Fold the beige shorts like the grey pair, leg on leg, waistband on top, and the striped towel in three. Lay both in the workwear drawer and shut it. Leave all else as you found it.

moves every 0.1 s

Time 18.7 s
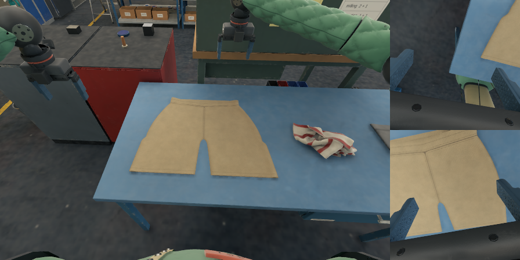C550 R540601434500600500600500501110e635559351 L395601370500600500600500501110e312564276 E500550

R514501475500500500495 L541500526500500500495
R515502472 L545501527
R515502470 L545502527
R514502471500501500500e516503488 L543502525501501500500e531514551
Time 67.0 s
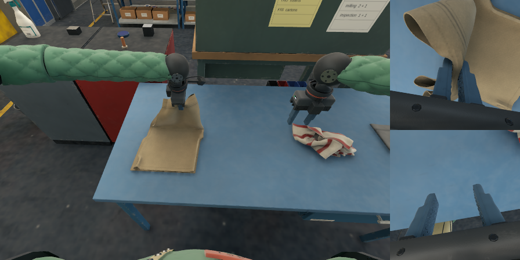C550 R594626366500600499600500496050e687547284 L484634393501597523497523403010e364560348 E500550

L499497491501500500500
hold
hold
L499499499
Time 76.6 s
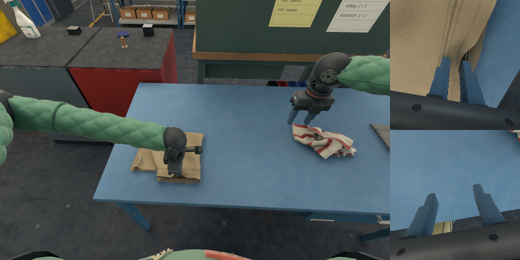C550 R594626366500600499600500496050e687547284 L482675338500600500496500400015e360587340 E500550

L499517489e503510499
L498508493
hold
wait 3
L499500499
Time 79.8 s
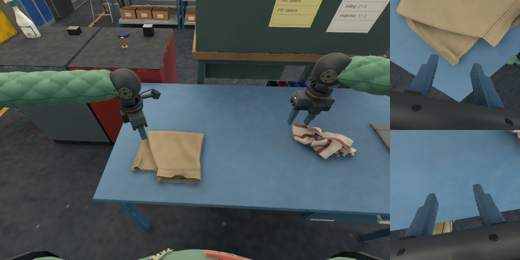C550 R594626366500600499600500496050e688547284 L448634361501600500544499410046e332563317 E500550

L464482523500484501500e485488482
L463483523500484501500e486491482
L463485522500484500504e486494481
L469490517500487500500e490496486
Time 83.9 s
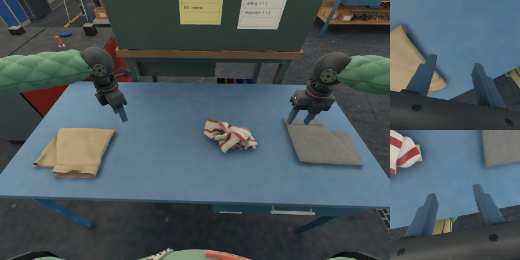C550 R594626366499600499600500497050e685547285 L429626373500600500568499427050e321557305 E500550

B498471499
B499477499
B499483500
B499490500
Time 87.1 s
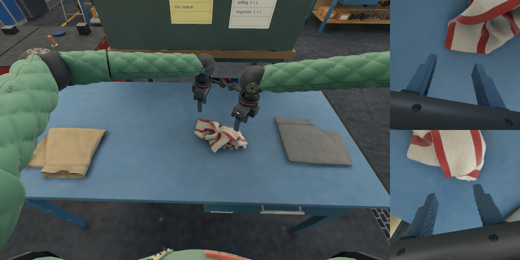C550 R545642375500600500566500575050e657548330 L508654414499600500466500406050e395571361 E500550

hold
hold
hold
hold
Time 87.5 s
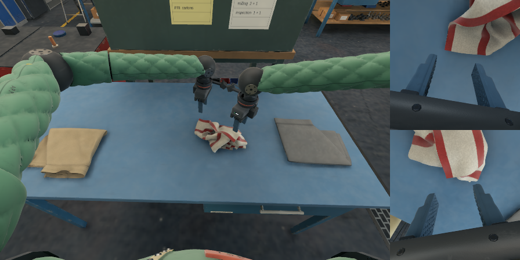C550 R545643375500600500566500575050e657549332 L508654414499600500466500406050e396572362 E500550

R499499500500499500500
L500499500
hold
L499498499
hold
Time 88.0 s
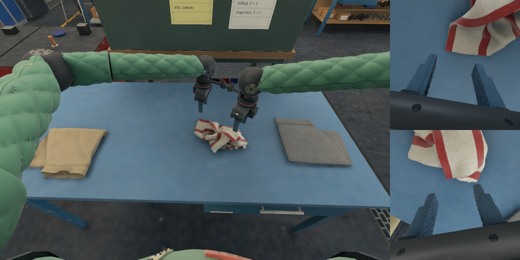C550 R545643375500600500566500575050e657549331 L508654414499600500466500406050e396572362 E500550

hold
hold
R498499494503498499500 L499501499
R497500488507496498497 L498504499
R496502482511493497500 L497507499500499499500
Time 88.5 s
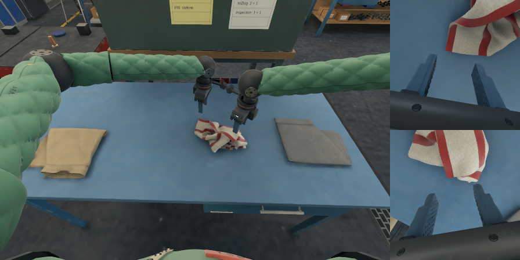C550 R544643373501600505563496577050e657549331 L508655414500600500466500406050e396572361 E500550

R495503480514491496500 L497509499
R494504481516490495500 L497510499500499500500
R495505483516489494496 L497511499500499500500
R495506486515489495500 L498511499500499500500
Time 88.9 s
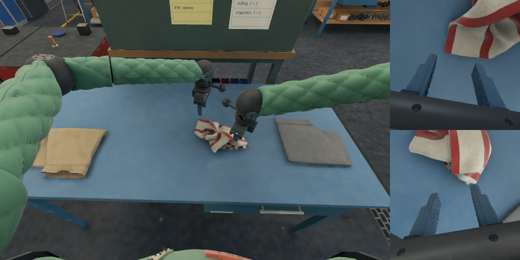C550 R543646366505596527551474582043e657550332 L507660415500600500467500405050e396575361 E500550

R495507489515490495500e494508507 L498512499500499500500
R496507492516490495500e493508507 L498511499500498500500e507510501
R497508493516489495496 L498512499
R498507497516489494500 L499511499
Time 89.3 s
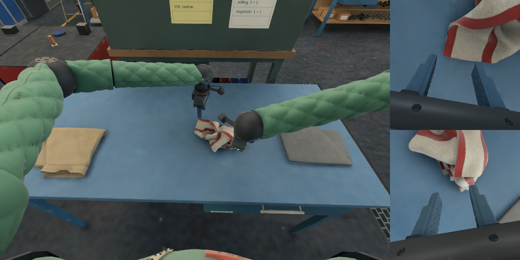C550 R542648362506587548536453581039e655553333 L507665415500600500469500405050e396577361 E500550

R499509500515491493500 L498513498500499500500
R499510502516492492500 L498512499
R499511504516492492497e490522507 L498512500
R499513506516493492500e493530503 L499513499
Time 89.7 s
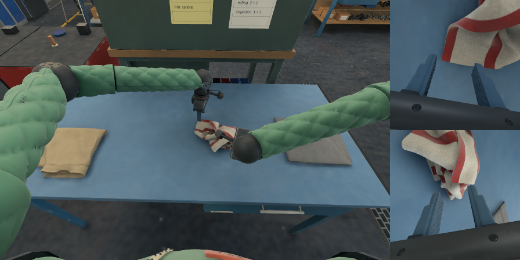C550 R542653364507573568519432571036e651560337 L507671415500600500470500405050e397581360 E500550

R500513508515493492500e496534498 L499513499
R500511507513494493500e498529497 L500510499
R500509506510496494500e500525496 L499507499
R499504503506498497500 L499502499
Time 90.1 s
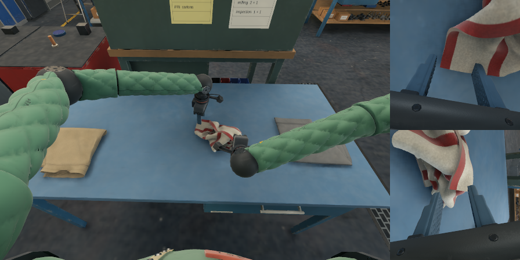C550 R542658367507559580507419559036e650573335 L507676415500600500470500405050e398583360 E500550

R499500500
hold
hold
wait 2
R500499499
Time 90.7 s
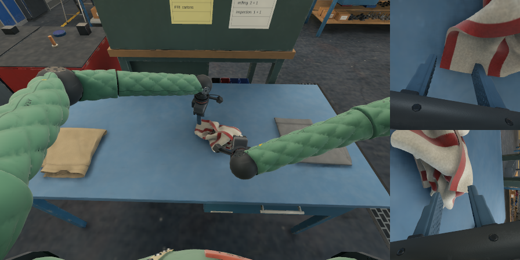C550 R542659367507557582506418557036e650574335 L507676415500600500470500405050e398584360 E500550

R500499500 L499498498
hold
hold
hold
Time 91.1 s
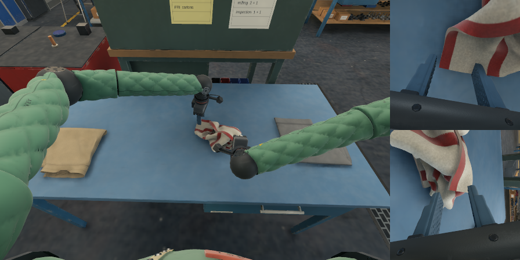C550 R542659368507557582506418557036e651574335 L507676414500600500470500405050e398584360 E500550

R499501499502500499500 L500499499
R499504499503500499497
R499506500505500499500e498513499 L500500500
R500507502507500499500e499518496 L500501500
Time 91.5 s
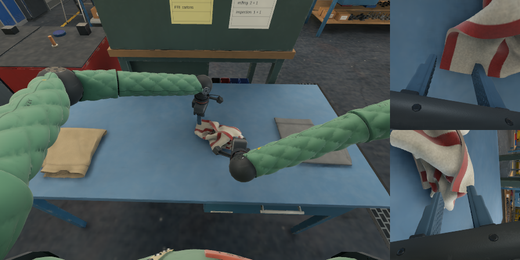C550 R542661368508553585505415553033e650577335 L507677415500600500470500405050e398584360 E500550

R500507502508500499500 L500501499
R499505503508500499497 L500501499
R499502503508500499500e497513499
R499501503508499499500 L499501499
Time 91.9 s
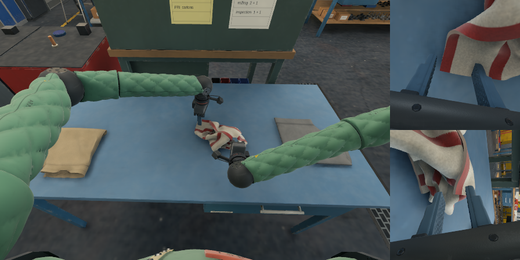C550 R542664370508543590504410543030e649583334 L507677415500600500470500405050e399584360 E500550

R500500505506500499500e500510497
R500498507505500500500 L500500499
R500498508504500500500 L500501499
R501498509504500499500e503507495 L499501499
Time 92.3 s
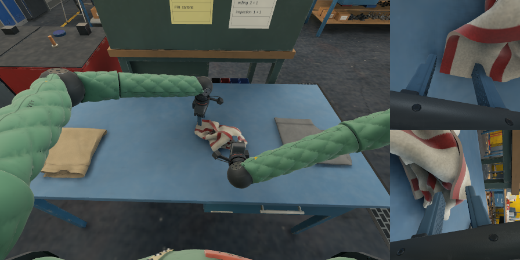C550 R542664373508536593503407536030e649586333 L507678415500600500470500405050e399585360 E500550

R500497509504500499500e504510493 L499500499
R500497507503500500500e503508494 L499500499
R499495506503500500500e502504497
R500493506e500499500 L499500499
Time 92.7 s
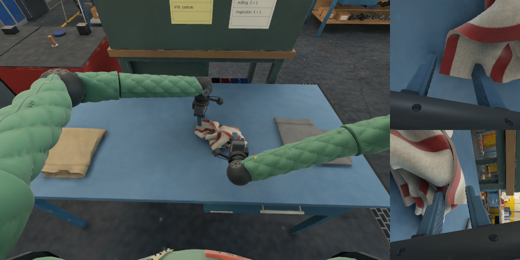C550 R543663377509532594503405532030e650590330 L507679415500600500470500405050e399585360 E500550

R500493505502500499500
R499495503
R499496501
hold
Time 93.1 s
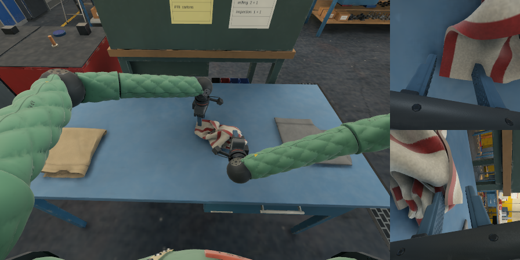C550 R543661378509531595503405531030e650589331 L507679415500600500470500405050e399585360 E500550

hold
R499499499
hold
R499499499500500500494
R499498501
R499497502500500500489
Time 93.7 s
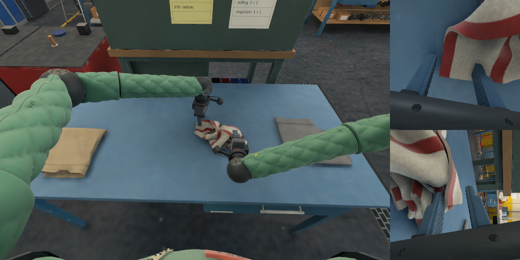C550 R543661379509531595503405531020e650589331 L507679415500600500470500405050e399585360 E500550

R500497503
R500498503500500500495
R500498504
R499498503500500500495
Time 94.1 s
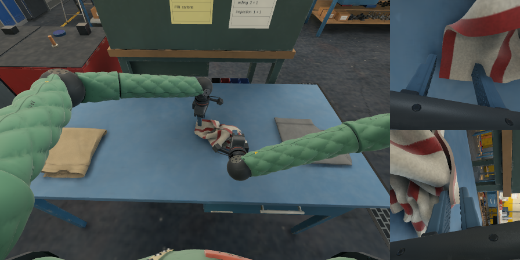C550 R543660381509531595503405531008e651588331 L507679415500600500470500405050e399585360 E500550

R499498502
R499499501500500500497
hold
R499499499501500500505
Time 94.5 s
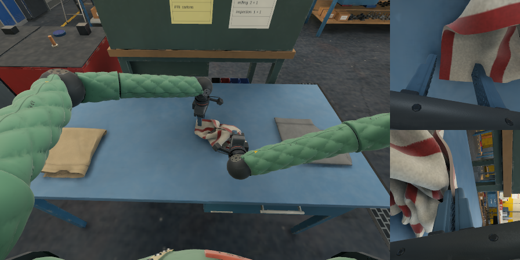C550 R543660381509531595503405531003e651588331 L507679415500600500470500405050e399585360 E500550

R499498498501500500495
hold
hold
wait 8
L499500499
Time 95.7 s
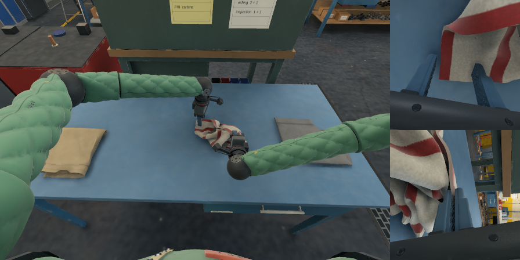C550 R543660381509531595503405530003e651588331 L507679415500600500470500405050e399585360 E500550

L499501499
L499502499
L499502499
L499502499
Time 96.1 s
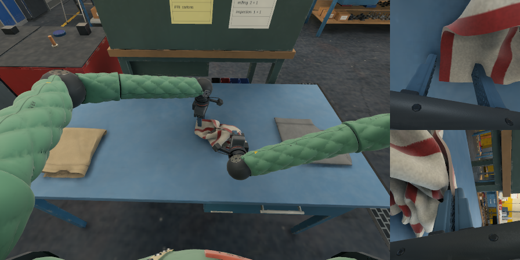C550 R543660381509531595503405530003e651588331 L507680415500600500470500405050e399586360 E500550

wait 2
L499502499
hold
L499501499
L499501499501500499500
L499501499501500499490
L498501497501500500491
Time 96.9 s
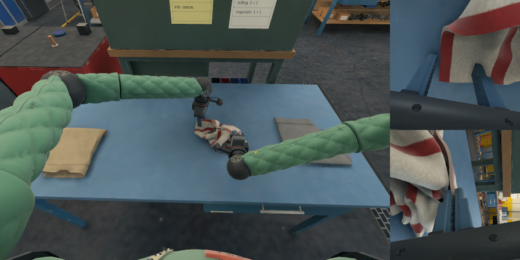C550 R543660381509531595503405530003e651588331 L507680415500600499470500405050e399586360 E500550

L498501495501500500490
L498501495501500500490
L498502495500500500490
L498501495500500499490
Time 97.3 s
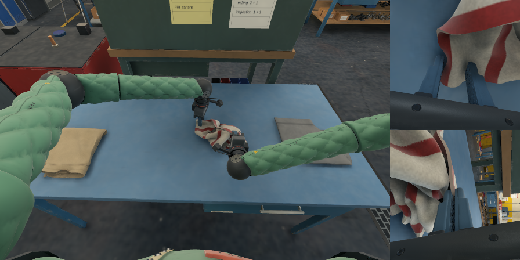C550 R543660381509531595503405530003e651588331 L507680414500600500470500405031e399586360 E500550

L498501494501500499490
L497502494501500500490
L497501494500500500490
L498501495500499500494
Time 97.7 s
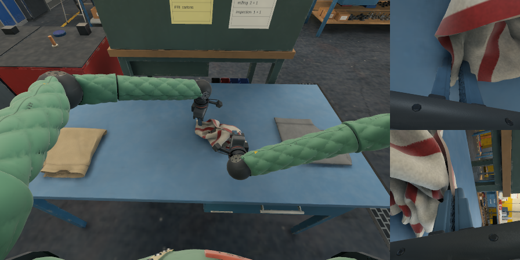C550 R543660381509531595503405530003e651588331 L506680412500600500470500405012e397586359 E500550

L498502494500500500494
L498501494500500500495
L498501494
hold
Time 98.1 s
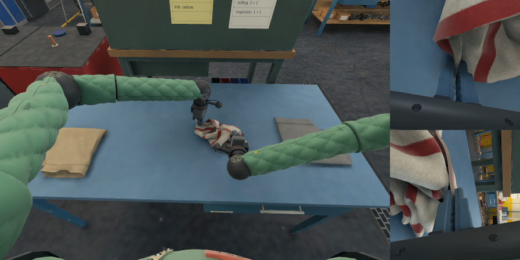C550 R543660381509531595503405530003e651588331 L506680410500600500471500404005e396587359 E500550

hold
L499501498500500500490
hold
L499502498
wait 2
R501494501498499500500 L497493498501500500509
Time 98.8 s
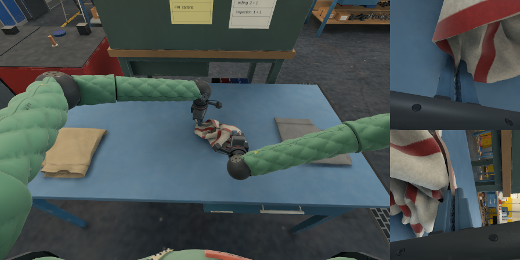C550 R543660381509531595503405530003e651588331 L506680410500600500471500404004e396587359 E500550

R504489502495497501500 L495482497501499500507
R507482503493496502500e517475491 L493469495502497500504
R508477503491495503500e520468489 L491459493503497500490
R507474503490494503500 L490455493504497500500
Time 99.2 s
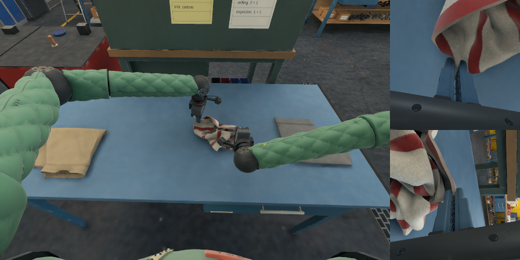C550 R546654383503540592504408540003e658579326 L503669408500600503473503404004e391581358 E500550

R505473503490494503500 L490456493504496500500e487480499
R503472505490495503500 L491457492503496499500e489481499
R501472505490495503500 L491458491503496498500e486482497
R499471505490494504500 L491459489504496497500e483483495
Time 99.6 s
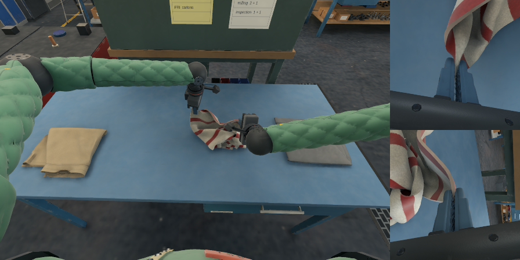C550 R548643385494552585504415552003e666566321 L500651405501600509479509403004e383571357 E500550

R497468506491493504500 L491457488506495496500
R497467505492493504500 L491458485506495496500
R498467505492494504500 L491459483505495495500
R498465505492494505500 L491458483505496495500
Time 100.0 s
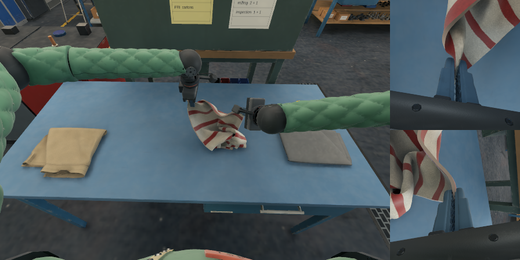C550 R547630388483561577503422563003e671554314 L496634400506598517487518403004e373564352 E500550

R497465505492493505500e506470491 L491459483505496495500e481485491
R497464504492493504500 L491459483505495495500
R497463503492494504500 L491459484506495496500
R497462502491494504500 L491458486506495496500
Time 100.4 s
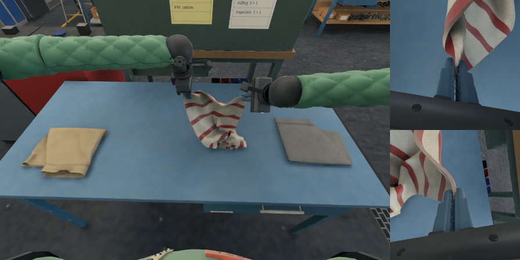C550 R547615390472568567502430571003e675542309 L493617393511596526494526404004e364557348 E500550

R496462500492494504500 L491458489505496496500
R496460499493496503500e499473496 L491457491505497497500e488483492
R496461498495498501500e496474500 L491459491505499499500e492481492
R495460497495500499500e495475502 L491457492505500499500e491481495
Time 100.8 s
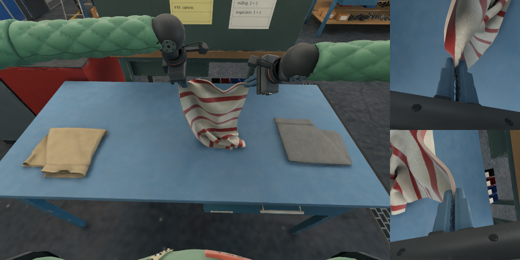C550 R546599390465573559500437578003e676532305 L490600389514593533499534406004e359549344 E500550

R494458496495500499500e494477503 L490456493505500499500e492481493
R493458496495500500500e493478503 L490457493505500500500
R492457495496500500500e491477504 L491456493506500500500
R490455494496500500500 L491456494506500500500
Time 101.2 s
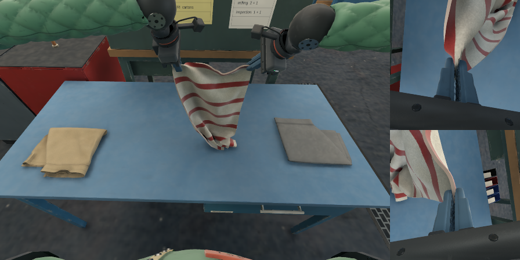C550 R543582389466577554500443582003e674522304 L486581387514591540499541409004e355540340 E500550

R489455494495500500500 L491456495506500500500
R489455493495500500500 L490456496505500500500
R489456492496500500500e490478505 L491458497505500500500
R490462492497500500500e490480505 L492464498505500500500
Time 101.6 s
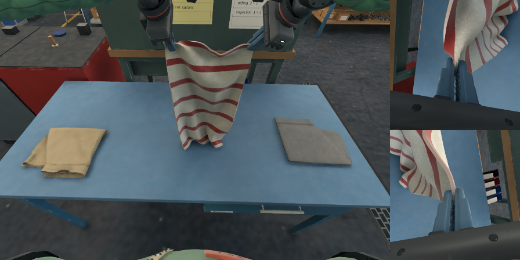C550 R539564386466580549500448585003e672513304 L483564385514587546499547412004e352532337 E500550

R492471494497500500500 L494474498
R496484496 L496485499502500500500
hold
hold
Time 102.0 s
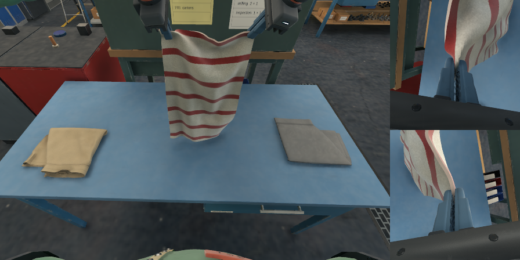C550 R538556385466581547500450587003e670509305 L481557385514586549499550413004e352529336 E500550

L500499499
hold
hold
hold
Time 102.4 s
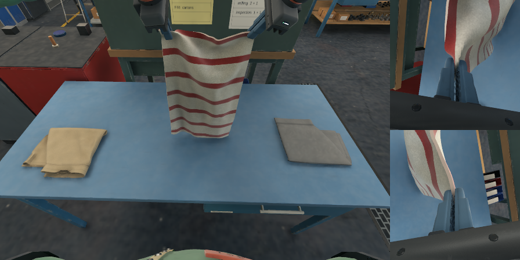C550 R538556385465581547500450587003e670509304 L481557385514586549499550413004e351529335 E500550

hold
hold
hold
hold
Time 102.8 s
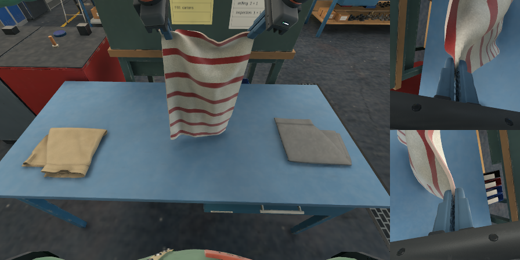C550 R538556385465581547500450587003e670509304 L481557385514586549499550413004e351529336 E500550

hold
hold
hold
hold
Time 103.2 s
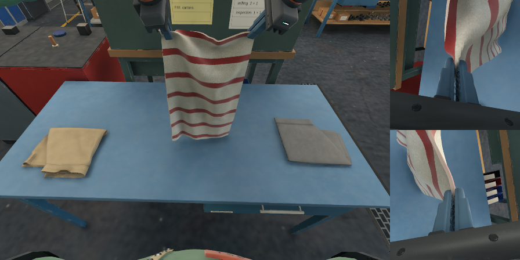C550 R538556385465581547500450587003e670509304 L481557385514586549499550413004e351529335 E500550

hold
hold
hold
hold
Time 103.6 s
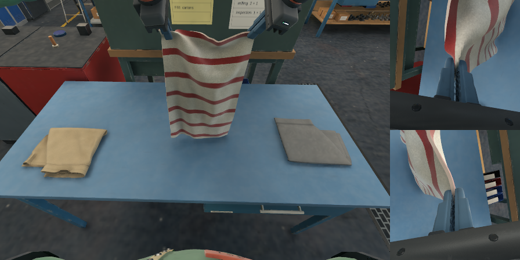C550 R538556385465581547500450587003e670509304 L481557385514586549499550413004e351529335 E500550

hold
hold
hold
hold
